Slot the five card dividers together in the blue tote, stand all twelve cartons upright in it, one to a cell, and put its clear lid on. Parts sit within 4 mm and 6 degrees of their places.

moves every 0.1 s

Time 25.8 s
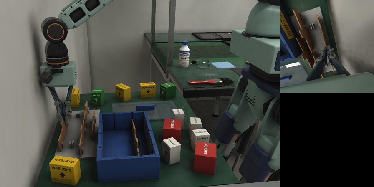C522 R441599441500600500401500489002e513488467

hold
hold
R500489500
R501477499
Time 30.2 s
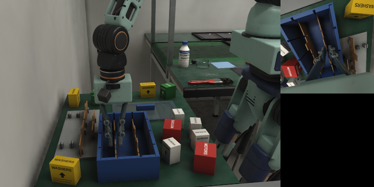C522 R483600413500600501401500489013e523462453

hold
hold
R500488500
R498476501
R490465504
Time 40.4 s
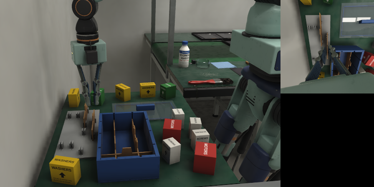C522 R461584449500600500595500531013e527455451

R478501536500520500500
R484506529500512500500
R490510519
R495510509
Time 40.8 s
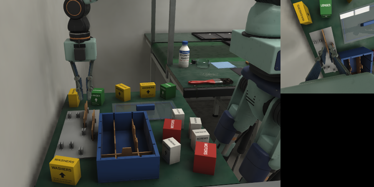C522 R454586461501600499599499511013e522461457

R498507503501500501500
R499503500
R500501499
hold
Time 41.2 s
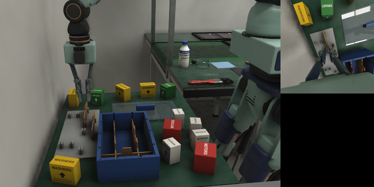C522 R453588462500600500599500511013e522463457

hold
hold
R501511500
R501520500
R500520500
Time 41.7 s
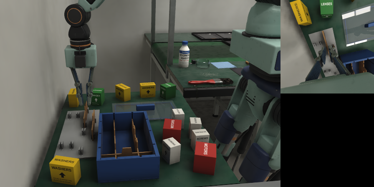C522 R453591462500600500599500511013e521465456

R499512500
R500506500
hold
hold
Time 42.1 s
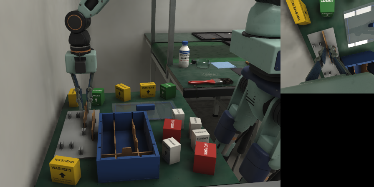C522 R453595462500600500599500511013e520468457

R501500500500500500487
hold
hold
hold
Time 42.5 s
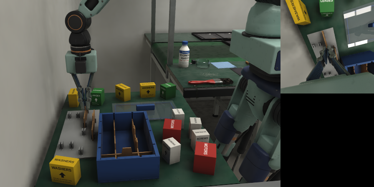C522 R453595462500600500599500511002e520467457

hold
hold
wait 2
R500487500
R501472498500499500500
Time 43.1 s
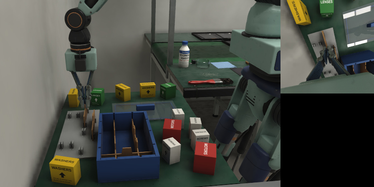C522 R453592462500600500599500511002e520466457

R506460491500496500500
R513458483500492499500
R518466476500481499500
R521477471500471499500
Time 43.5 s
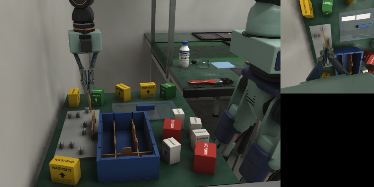C522 R460576454499600500595500532002e528452454

R522488470500467499500
R522493470500466499500
R523496469500466500500
R523498469500466500500
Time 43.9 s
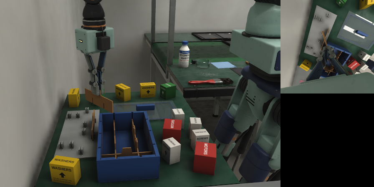C522 R470573441499600500567500574002e534445452

R523500469500467499500
R522501469500467499500e506493498
R522501469500466500500e506493499
R523501470500467500500
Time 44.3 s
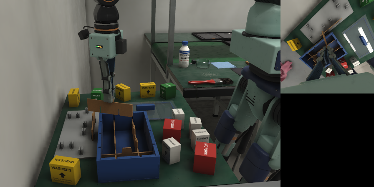C522 R480573428500600500522500598002e537441451

R524501469500469499500
R522502469500474499500
R519506474500483499500
R515511480499493500500
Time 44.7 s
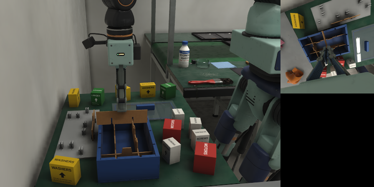C522 R489575416500600501490499599002e539440447

R508510490499498500500
R502507497
R500504500
hold
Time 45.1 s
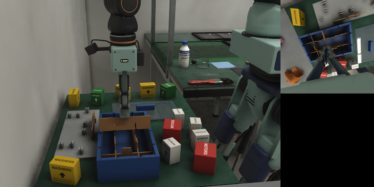C522 R490578414500600500489500599002e539441445

hold
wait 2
R500500500501500500500
R500501499
R500503499501500501500
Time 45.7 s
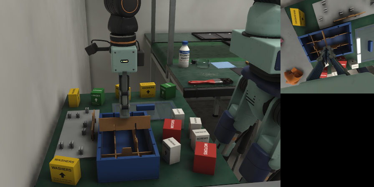C522 R490578414500600501489499599002e539442444

R500505499
R500506500
R500506500
R500506500
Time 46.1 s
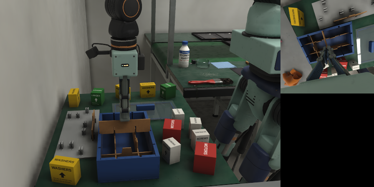C522 R490581414499600501489499599002e538443443

R500506500
R500505500
R500505500
R500506500
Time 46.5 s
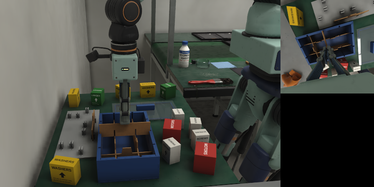C522 R490583414500600501489499599002e537444443

R500506500
R500506500
R500505500
R500506500
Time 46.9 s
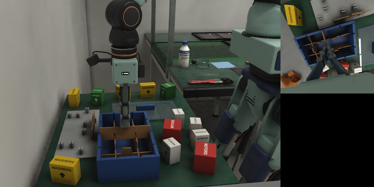C522 R490586414499600501489499599002e536446442

R500504500
R500503500
hold
hold
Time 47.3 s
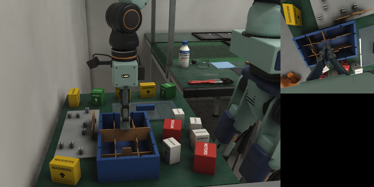C522 R490587414499600501489499599002e535447442

R500507500
R500515500
R500519500
R500518500
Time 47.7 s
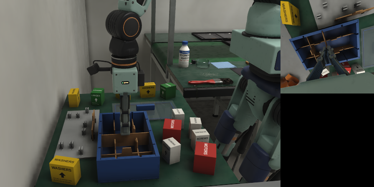C522 R490592414500600501489499599002e533450440

R500512500
R500506500500500500510
R500502500500500500507
hold
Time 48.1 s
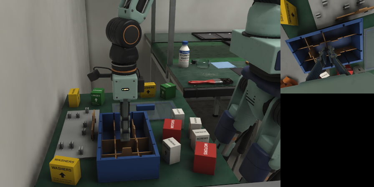C522 R490596414500600501489499599013e532453440

hold
hold
hold
R498488502
R496476505500498500500
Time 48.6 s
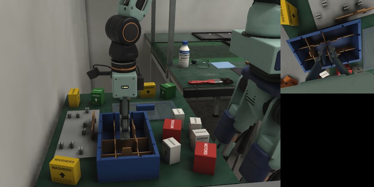C522 R490594414500600501489499599013e533451440

R491473510500489500500
R487478515500478500500
R484484517500472500500
R485490517500470499500
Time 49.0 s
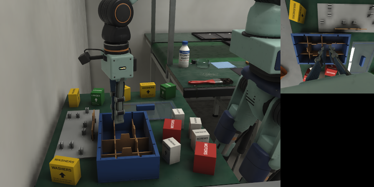C522 R484584421499600501457499590013e533446449

R485494517500469499500
R484497518500469500500
R484499518500469500500
R484500517500469500500
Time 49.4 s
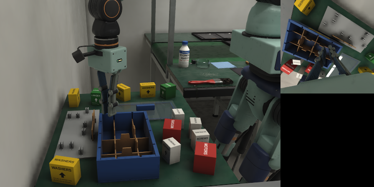C522 R477583428500600501421499561013e529448459

R484501518500469500500
R484500518500470500500
R485501518500470500500
R484501517500469500500
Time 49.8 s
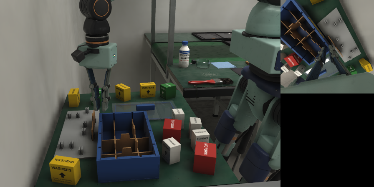C522 R470583436500600500402500519013e526453469

R484502518500471500500
R483503519500476500500
R486508516500485500500
R490512511500493501500
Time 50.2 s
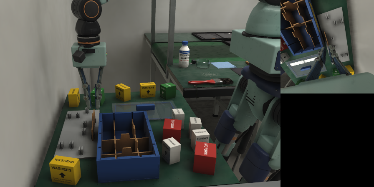C522 R464584442501600500400500490013e523459476

R495511506
R498507502
hold
hold
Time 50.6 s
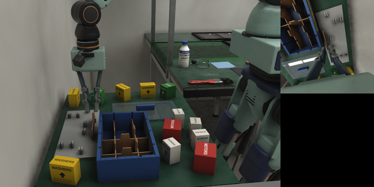C522 R463588443500600500401500489013e522461477

hold
hold
hold
R500510501
R500519501
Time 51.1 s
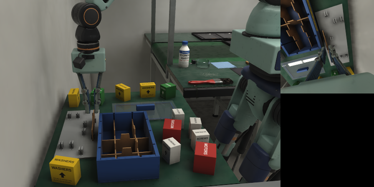C522 R463591444500600500401500489013e521462476

R500519500500500499500
R500512499
hold
R500501500
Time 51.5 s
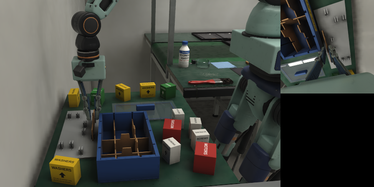C522 R463595444500600500401500489013e519466476

hold
R500500500500500500487
hold
hold
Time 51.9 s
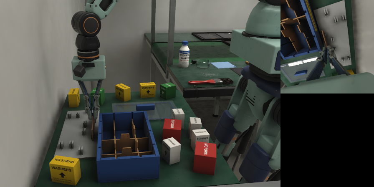C522 R463595444500600500401500489003e519466476

hold
hold
hold
R500488500
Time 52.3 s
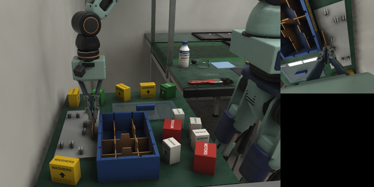C522 R463595444500600500401500489002e519466476

R500474500500501500500e508484506
R503463498500505500500
R507461497500511500500
R510469495500520500500
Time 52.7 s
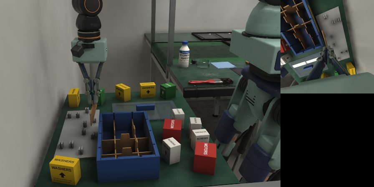C522 R464581443500600500400500497002e524456477

R512480494500528500500
R513488493500531499500
R514491493500532499500
R515494493500532500500
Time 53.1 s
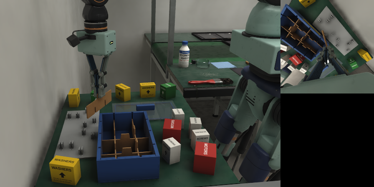C522 R471574440500600500411500546002e529448472

R516495492500532500500
R516498491500532499500
R516500491500532499500
R517501491500532500500
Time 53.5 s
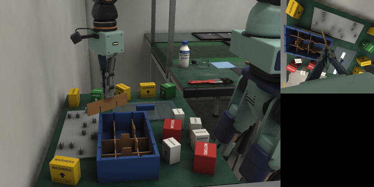C522 R477573437500600500438500578002e534442465

R518501491500532500500
R518501491500531500500
R517503491500528500500
R517507492500520499500
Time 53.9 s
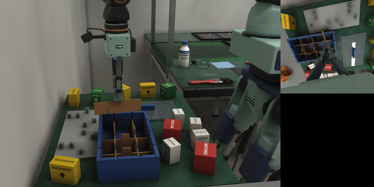C522 R485574433500600501479499598002e538438458

R514510493500511499500
R509510495
R504507498500501500500
hold
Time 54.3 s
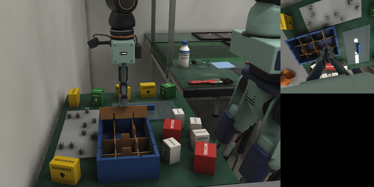C522 R489578431500600501489499599002e538439455

R499501500
hold
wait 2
R500501500
R499502500
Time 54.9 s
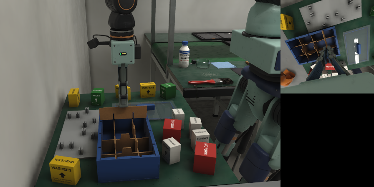C522 R489578431500600501489499599002e538439455

R499503500
R500504500
R500505500
R500506500
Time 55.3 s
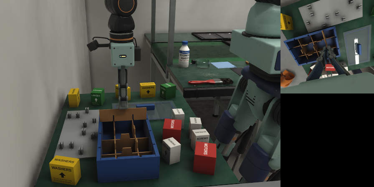C522 R488580431501600501489499599002e537440454

R500506501
R500506500
R500506500
R500506500
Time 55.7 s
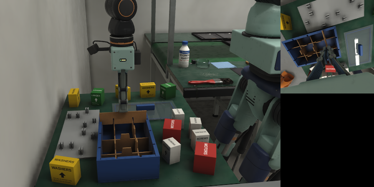C522 R488583431500600501489499599002e535442454

R500506501
R500506500
R500506500
R500505500
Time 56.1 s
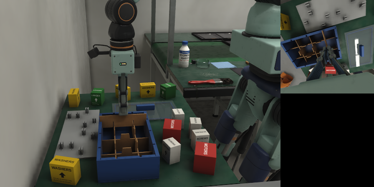C522 R488585431500600501489500599002e534444453

R500505500
R500504500
R500503500
hold
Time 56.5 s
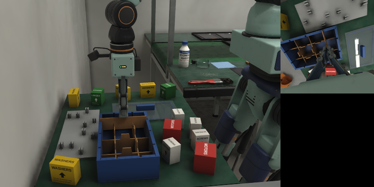C522 R488587431500600501489499599002e533445453

hold
R500508500
R500515500
R500519500
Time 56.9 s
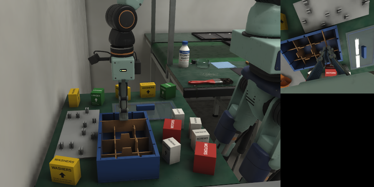C522 R489589431501600501489499599002e532447452

R499517500
R499513500
R499507500499500501510
R499503500500500501507
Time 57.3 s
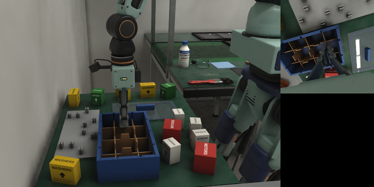C522 R488595431500600500489500599006e530450451

R500502500
R500500500500500500500
hold
hold
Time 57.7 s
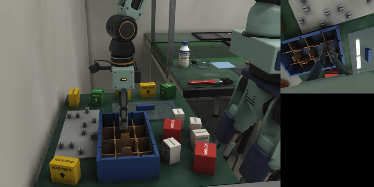C522 R488596432500600500489500599013e529451451

hold
R504487500
R510474499500501500500
R523470499500505500500
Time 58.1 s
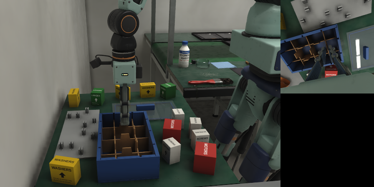C522 R489592431500600500489500599013e533446452

R538475498500510500540
R547485498500512500540
R552494498500513499540
R551501498500513499540
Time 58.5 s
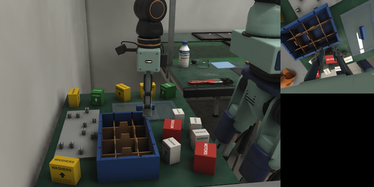C522 R509583431499600500506500600039e544434449

R547504498500512499538
R536508498500507499500
R523512499500503499500
R511511500
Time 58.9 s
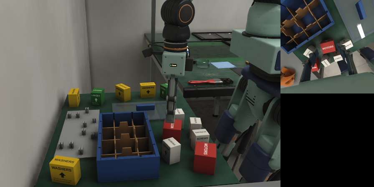C522 R525586431499600500518500598077e549433444

R504508500
hold
hold
hold
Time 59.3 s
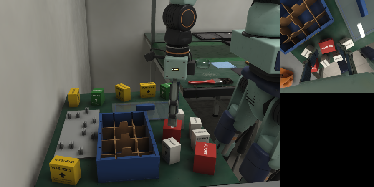C522 R526589431500600500518500598077e547434443

hold
hold
R499509500
R499516501500499500500
R499516501
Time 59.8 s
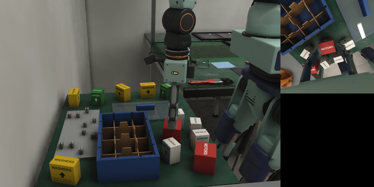C522 R526592431500600500518500598077e545437442

R499509500
R500504500
hold
hold
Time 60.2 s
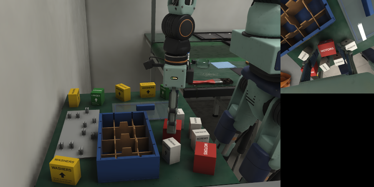C522 R526595431500600500517500598077e543439441

R500500500500500500479
hold
hold
hold
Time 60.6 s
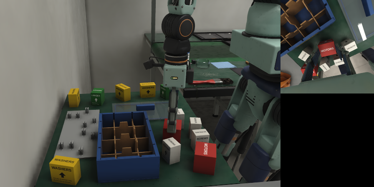C522 R526594431500600500517500598062e543439441

hold
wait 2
R500500500501500500490
hold
R500500500500500500500
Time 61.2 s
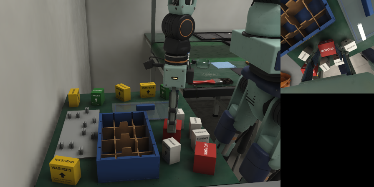C522 R526594431500600500517500598062e543439440

hold
hold
hold
R500489500
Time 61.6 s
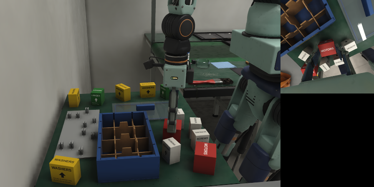C522 R526594431500600500517500598062e543439441

R499476499
R495463496500499500500
R489459492500498500500e525475517
R478463485500495500500e516484514
